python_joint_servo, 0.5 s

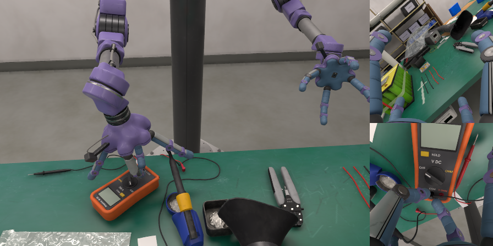R joints 37 11 62 63 -121 -132, 691 -319 65, 4 21 -98, -99 17 0, 11, tips 0 -17 177, 139 0 164, 0 14 176, -138 0 164. L joints -14 31 98 132 -27 7, 626 316 156, 89 -46 -7, -45 -88 13, 195, tips 0 110 179, 110 0 179, 0 -110 179, -110 0 179. Camera 1329 -363 723, -76 20 -62, 25 97 0
right.servo_j([0.642, 0.199, 1.084, 1.103, -2.119, -2.305])
right.gripper.move(0.011)
right.move_thumb(0.000, -0.017, 0.177)
right.move_index(0.139, 0.000, 0.164)
right.move_middle(0.000, 0.014, 0.176)
right.move_ring(-0.138, 0.000, 0.164)
left.servo_j([-0.236, 0.542, 1.713, 2.307, -0.469, 0.123])
left.gripper.move(0.195)
left.move_thumb(0.000, 0.110, 0.179)
left.move_index(0.110, 0.000, 0.179)
left.move_middle(0.000, -0.110, 0.179)
left.move_ring(-0.110, 0.000, 0.179)

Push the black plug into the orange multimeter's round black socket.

right.servo_j([0.634, 0.196, 1.062, 1.077, -2.077, -2.337])
right.gripper.move(0.022)
right.move_thumb(0.000, -0.020, 0.179)
right.move_index(0.144, 0.000, 0.159)
right.move_middle(0.000, 0.021, 0.180)
right.move_ring(-0.145, 0.000, 0.159)
left.servo_j([-0.235, 0.541, 1.712, 2.303, -0.470, 0.125])
